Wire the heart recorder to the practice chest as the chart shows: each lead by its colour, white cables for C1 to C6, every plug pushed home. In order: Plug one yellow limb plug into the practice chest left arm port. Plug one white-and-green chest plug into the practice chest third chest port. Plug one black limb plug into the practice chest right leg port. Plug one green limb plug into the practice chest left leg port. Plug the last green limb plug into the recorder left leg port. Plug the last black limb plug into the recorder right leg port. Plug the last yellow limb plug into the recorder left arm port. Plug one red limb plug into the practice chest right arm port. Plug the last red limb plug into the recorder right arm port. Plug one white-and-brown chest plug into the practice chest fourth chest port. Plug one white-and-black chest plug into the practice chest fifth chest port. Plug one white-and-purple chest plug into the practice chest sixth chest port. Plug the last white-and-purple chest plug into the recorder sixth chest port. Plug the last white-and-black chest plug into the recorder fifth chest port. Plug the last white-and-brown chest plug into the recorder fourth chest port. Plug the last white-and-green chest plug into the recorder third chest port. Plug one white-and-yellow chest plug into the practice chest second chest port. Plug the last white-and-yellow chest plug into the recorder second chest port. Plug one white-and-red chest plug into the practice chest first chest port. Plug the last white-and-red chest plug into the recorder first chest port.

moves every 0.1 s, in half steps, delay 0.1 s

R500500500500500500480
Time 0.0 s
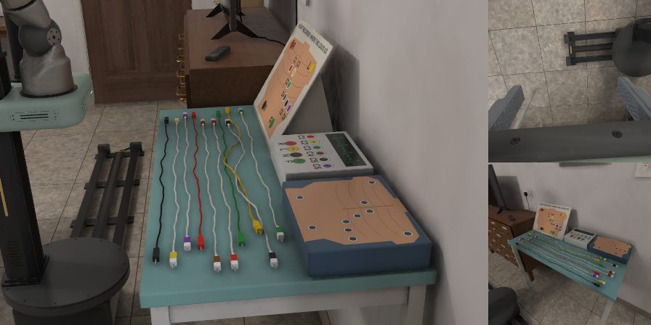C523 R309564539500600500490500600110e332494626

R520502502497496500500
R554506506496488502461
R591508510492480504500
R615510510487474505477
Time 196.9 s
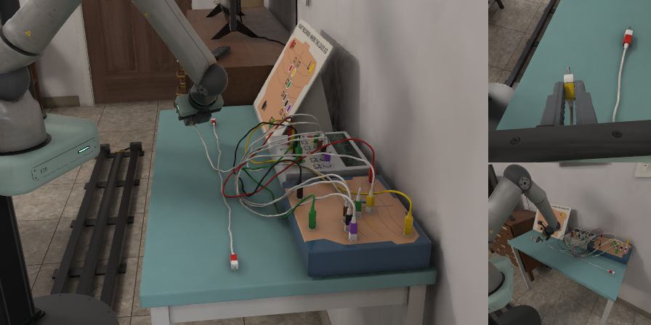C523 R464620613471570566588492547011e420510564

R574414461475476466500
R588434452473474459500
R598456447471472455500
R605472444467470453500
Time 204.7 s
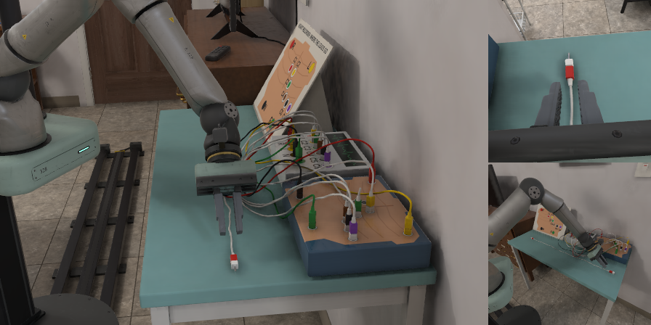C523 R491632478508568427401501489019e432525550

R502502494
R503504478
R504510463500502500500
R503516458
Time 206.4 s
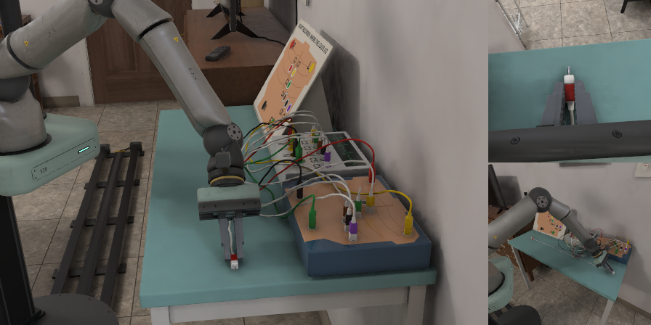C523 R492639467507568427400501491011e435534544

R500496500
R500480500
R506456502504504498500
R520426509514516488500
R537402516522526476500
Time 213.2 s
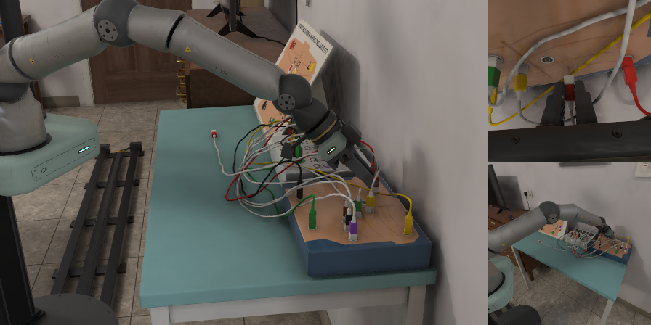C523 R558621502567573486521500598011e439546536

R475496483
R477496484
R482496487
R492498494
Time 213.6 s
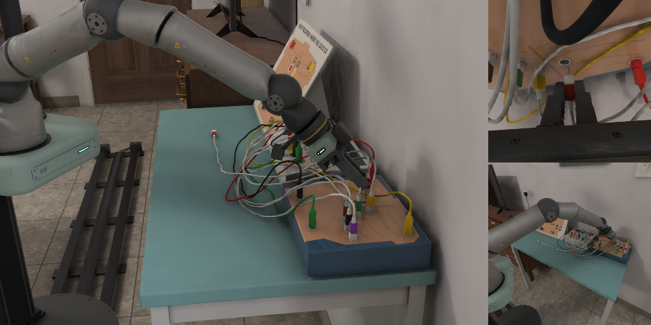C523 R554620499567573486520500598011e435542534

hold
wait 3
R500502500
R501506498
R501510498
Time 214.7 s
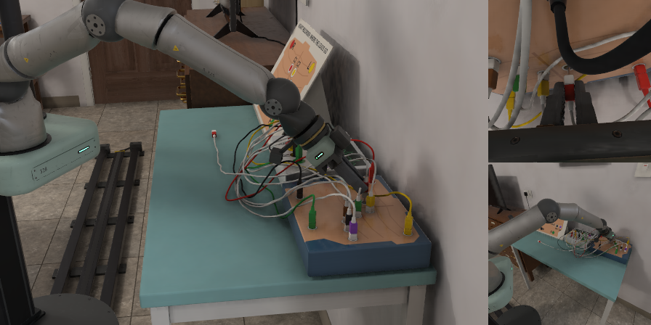C523 R554622499567573486520500598011e436543533

R500516500
R500520500
R500520500
R500522500
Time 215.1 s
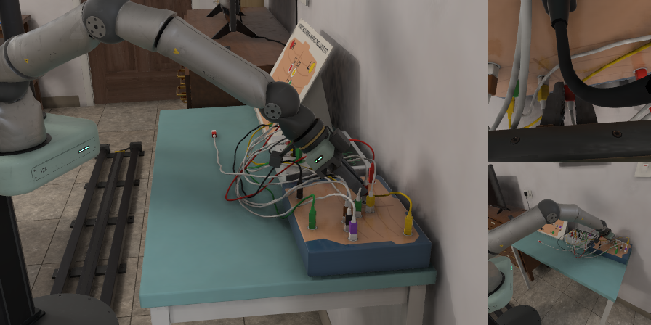C523 R554624499568572486520500598011e436544533

R500526500
R500530500
R500532500
R501502498502500501500
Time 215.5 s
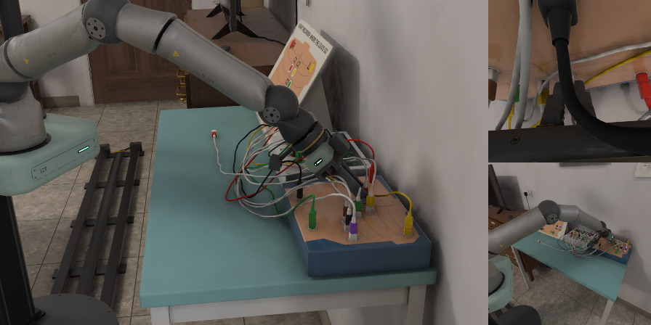C523 R554625499568572486520500598011e436545532

R500502500500500503500
hold
hold
hold
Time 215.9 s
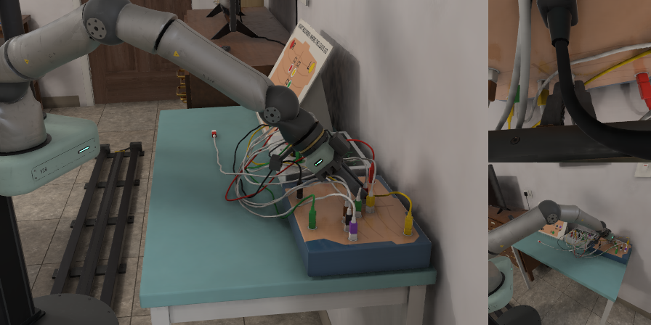C523 R554625499568572486520500598011e436544533

hold
R500502500500500503510
R500502500500500503504
R500500500
R492484501
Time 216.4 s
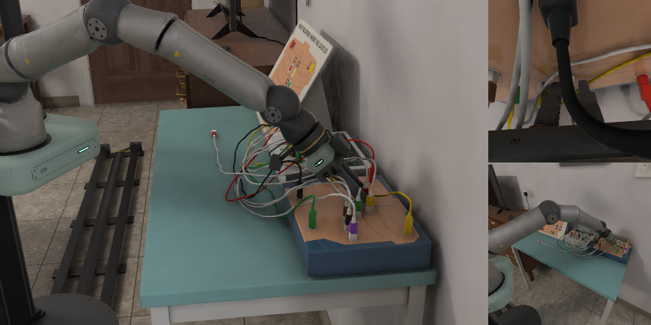C523 R554625499567573486520500598015e436545533

R480468503
R471446509505504503500
R466426513512508511500
R465412522521514519500
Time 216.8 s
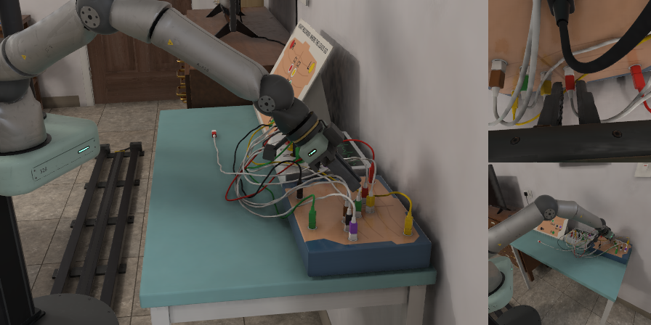C523 R548614501564576487524497597015e431534535

R461408534527522524504
R453428563530524526500
R441454591532524527500
R436478604529524528500
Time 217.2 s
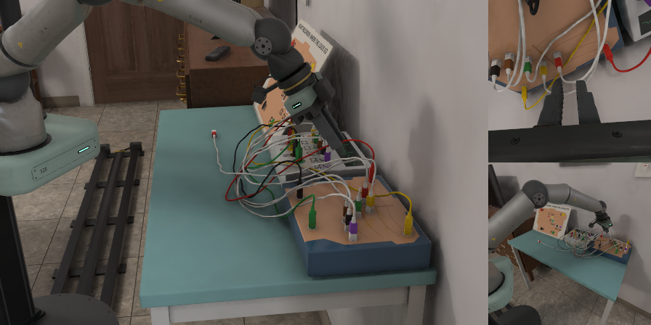C523 R537598514547588496542482589016e427523544

R434490610528522527500
R434494615529522525500
R434496615530522526500
R434496615530520526500
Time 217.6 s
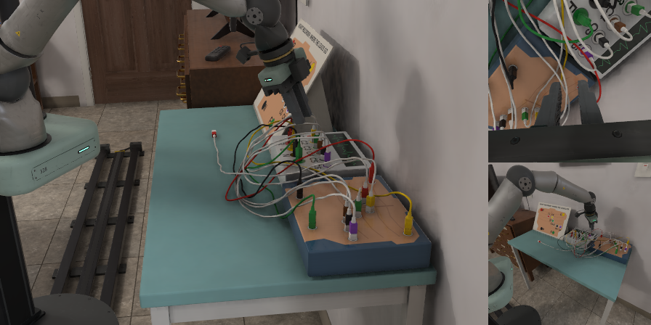C523 R522596538530595509560474576019e421513553

R434498615530520526500
R434502615529522525500
R435510616529522525500
R434518615529520525500
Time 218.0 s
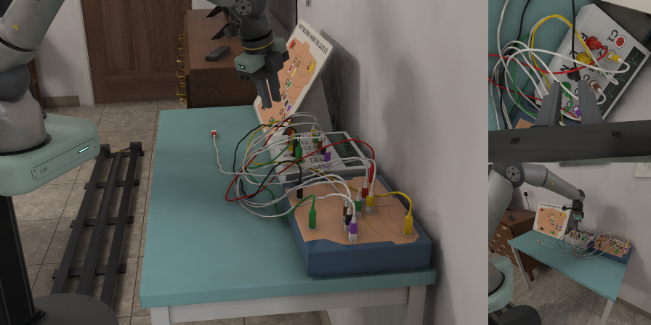C523 R510596560516596523575472561019e416507560

R435524613529520525500
R436530612529520525500
R437536610527520524500
R440544607527520524500
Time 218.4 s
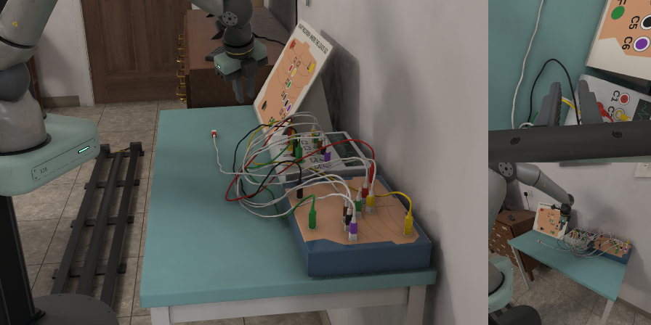C523 R495602584504591542588477542019e413505563

R441548605527520524500
R443552602527520524500
R446558594527520521500
R459572576527520521500
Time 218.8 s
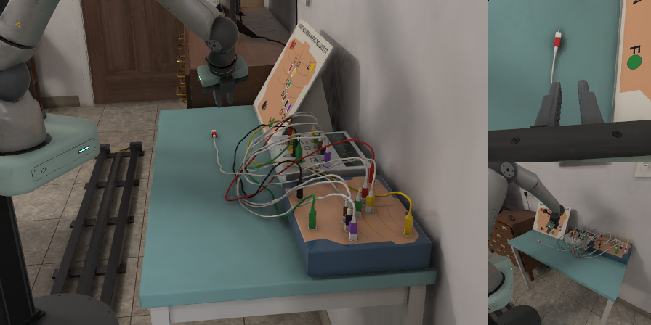C523 R482613607496581559596487524019e417507563

R474582555526520523500
R487574532522516518500
R497556515515510510500
R499530504508506506500
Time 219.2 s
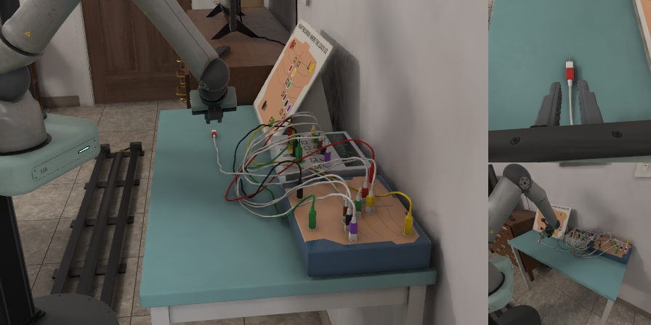C523 R477630618494568573600499509019e428518558

R502510501
R500500500
hold
R499500502
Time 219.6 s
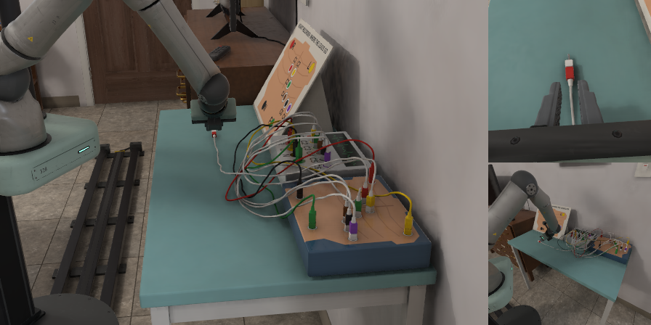C523 R477631618494567574600500508019e429520557

R500504514
R500510532498500499500
R498516540497498500500
R496518541
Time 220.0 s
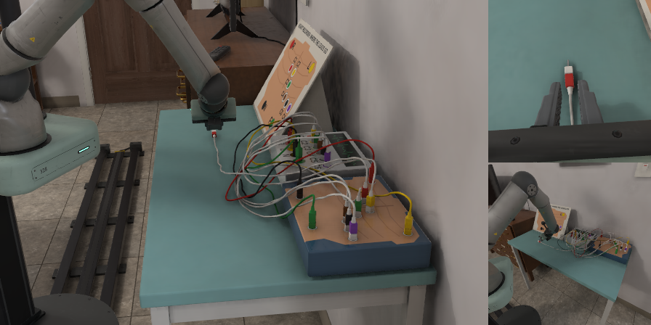C523 R476634625493568573600500509019e431521559

R496522529
R500522514
R501520506
R500516503
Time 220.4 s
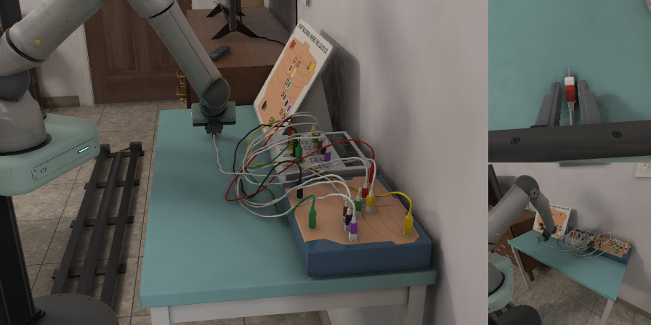C523 R476638629493568573600500509019e434524561

hold
R500502500
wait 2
R500500500498500499481
hold
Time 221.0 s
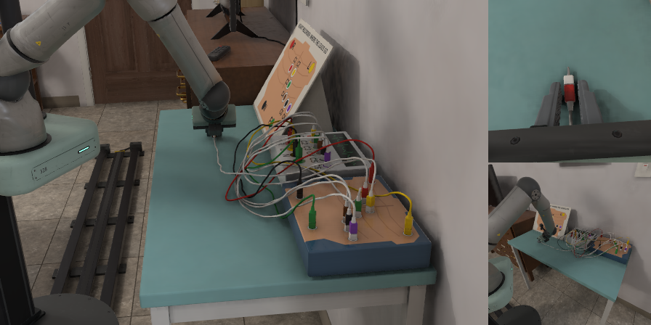C523 R476639629494568573600500509019e435525561

R500500500500500500500
hold
R500494500
R500478500
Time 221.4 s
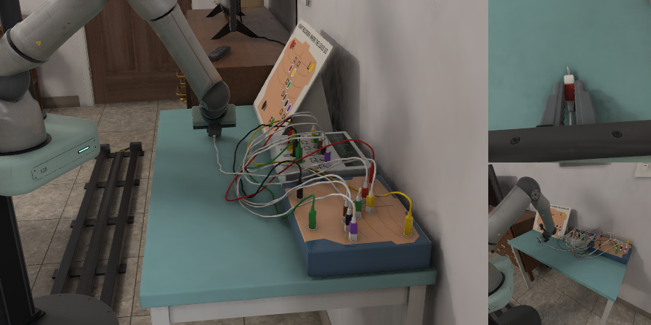C523 R476639629494568573600500509011e434525561

R506452495496496495500
R520422485488486486500
R534402475482480477500
R542396471478474472500
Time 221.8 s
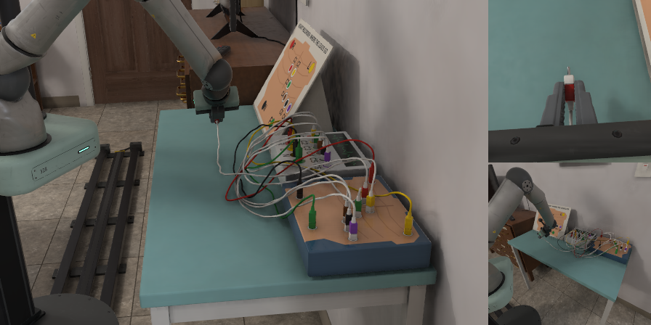C523 R482620625496576565597488520011e425513566

R550402464473470469500
R564414454468466463500
R574434444466462459500
R579456440464460457500
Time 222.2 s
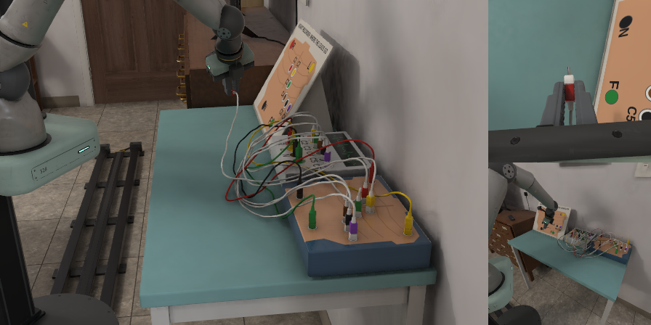C523 R496603614505589545581470551011e416506572

R579472440462458456500
R575480443462458454500
R574484444462458454500
R571484445463458455500
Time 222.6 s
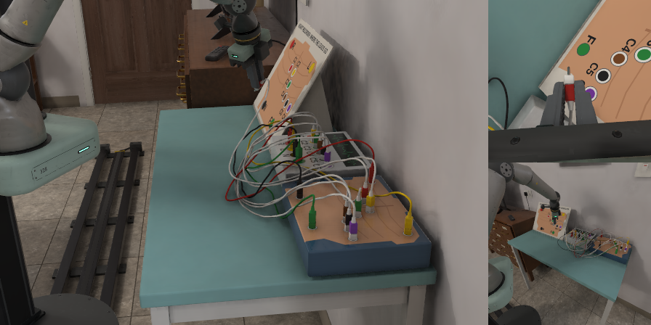C523 R511599603523594525552466578011e416505574

R570486446463460455500
R568486445462460454500
R568490445462458454500
R569498441463458455500
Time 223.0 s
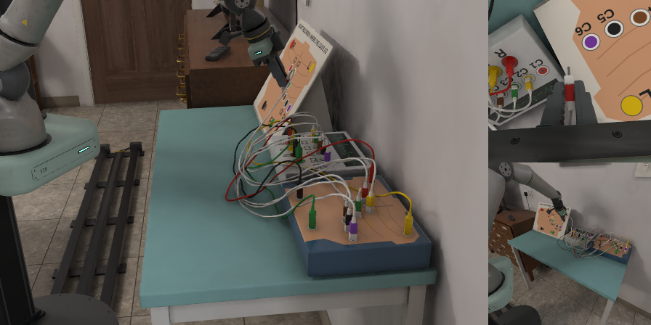C523 R528595589552585510509483598011e417506573

R558518448470464459500
R539550466477474469500
R523572482485484482500
R511578495492492490500
